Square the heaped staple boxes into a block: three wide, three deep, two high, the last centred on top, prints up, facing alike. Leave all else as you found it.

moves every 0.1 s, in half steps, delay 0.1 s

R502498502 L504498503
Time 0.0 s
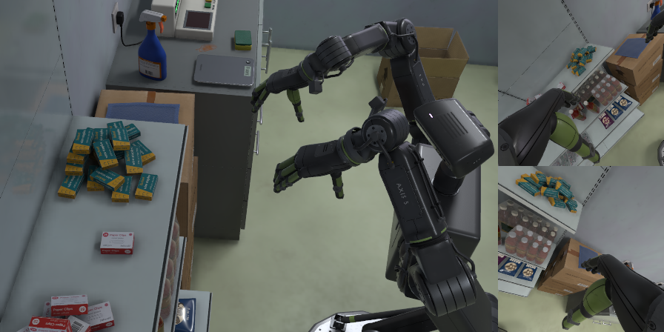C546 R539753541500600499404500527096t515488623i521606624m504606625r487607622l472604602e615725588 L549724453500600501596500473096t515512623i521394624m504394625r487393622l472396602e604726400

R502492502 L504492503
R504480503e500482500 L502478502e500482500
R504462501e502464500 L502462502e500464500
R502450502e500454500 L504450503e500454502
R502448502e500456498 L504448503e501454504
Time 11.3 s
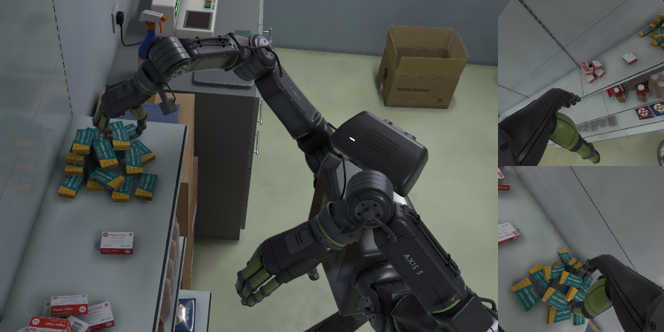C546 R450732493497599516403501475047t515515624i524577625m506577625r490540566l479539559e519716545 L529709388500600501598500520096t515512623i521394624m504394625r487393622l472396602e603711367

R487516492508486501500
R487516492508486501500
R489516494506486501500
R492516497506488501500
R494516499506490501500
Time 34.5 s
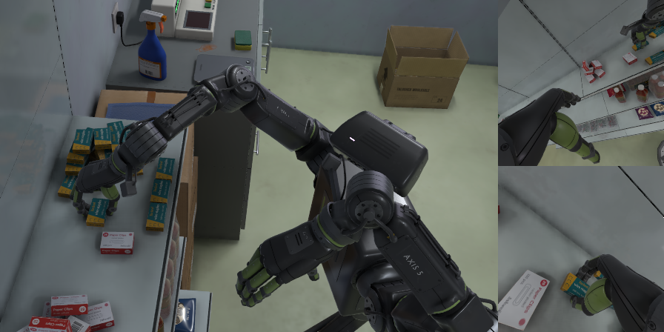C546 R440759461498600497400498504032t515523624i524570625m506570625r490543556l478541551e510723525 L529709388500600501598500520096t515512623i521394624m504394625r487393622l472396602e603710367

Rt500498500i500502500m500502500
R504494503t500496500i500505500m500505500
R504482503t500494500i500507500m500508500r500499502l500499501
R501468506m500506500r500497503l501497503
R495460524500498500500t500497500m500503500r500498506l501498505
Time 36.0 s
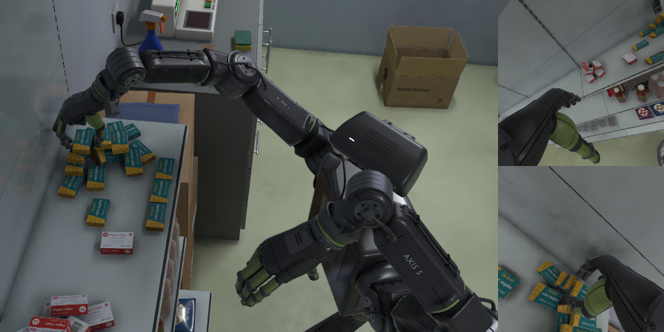C546 R427743498499600497400499497047t515515625i524578625m506578625r490540566l478539559e511725540 L529708388500600501598500520096t515512623i521394624m504394625r487393622l472396602e603711367

hold
hold
hold
hold
R502498500
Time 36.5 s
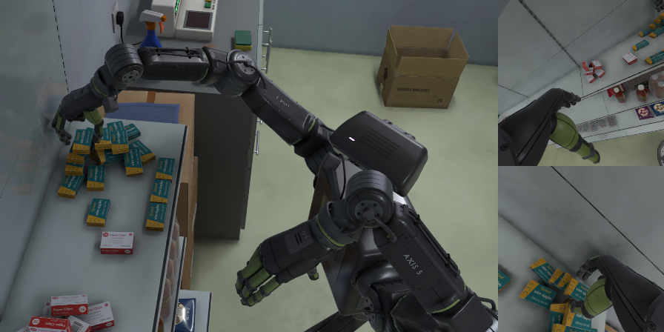C546 R427744500499600497400499496047t515515625i524578625m506578625r490540566l478539559e511725541 L529709388500600501598500520096t515512623i521394624m504394625r487393622l472396602e603711367

R502498498
hold
hold
hold
R504518501t500505500i500495500m500495500
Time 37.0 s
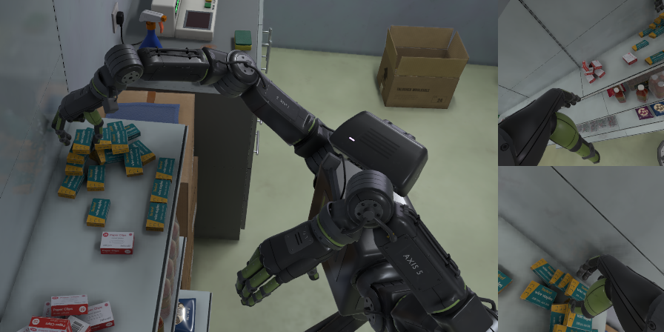C546 R426744500499600498400499496047t515515625i524578625m506578625r490540566l478539559e511725541 L529709388500600501598500520096t515512623i521394624m504394625r487393622l472396602e603711367

R502534500
R502528502t500505500i500495500m500495500
R501510504t500505500i500495500m500495500
Rt500505500i500495500m500495500
Ri500495500m500494500
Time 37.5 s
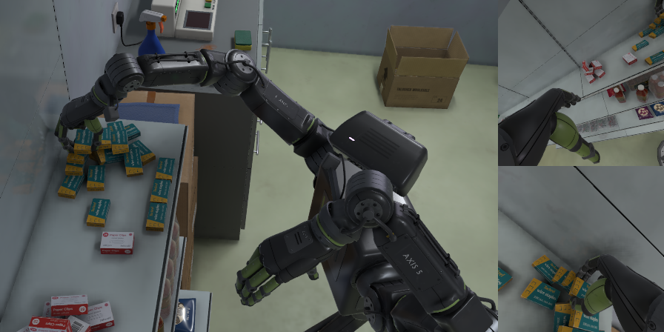C546 R426749500499600497400499496035t515521625i524571626m506571626r490540566l478539559e510726544 L529708388500600501598500520096t515512623i521394624m504394625r487393622l472396602e603711367

Rt500503499i500499499m500498499
R502496500t500507498i499498499m500497498r500500499l501500499
R502484502t501512497i499497499m500496498r500500497l501501497
R504470499t501511498
R514460486i500495499r500500497
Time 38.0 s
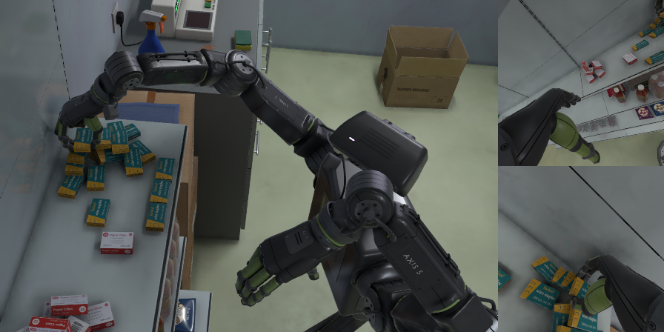C546 R426746499499600497400499496033t515523624i523571625m506571625r490540563l479540557e510726542 L529708388500600501598500520096t515512623i521394624m504394625r487393622l472396602e603711367

R527462467500502500500m500495498r500500497l501500498
R544480443500504500500t500509498l500500498
R556504425500504500500r500500497l500500498e511478481
R560518415500504500500m500495499r500500497l500500498e513480479
R560522415500506500500e510482473
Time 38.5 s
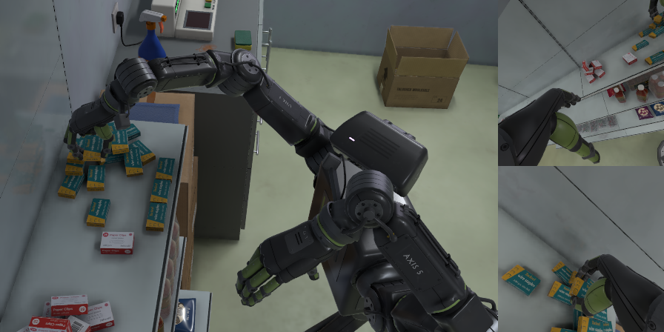C546 R436743485499600497400499499033t515523624i524570625m506571625r490540560l479540554e512722538 L529708388500600501598500520096t515512623i521394624m504394625r487393622l472396602e603711367

R559522417500506500500r500501497l500501498e508484467
R559520419500504500500e507486461
R557522423500504500500e507490459
R554522430500504500500t501509498r499501499l500501499e505492458
R541524449e502496468
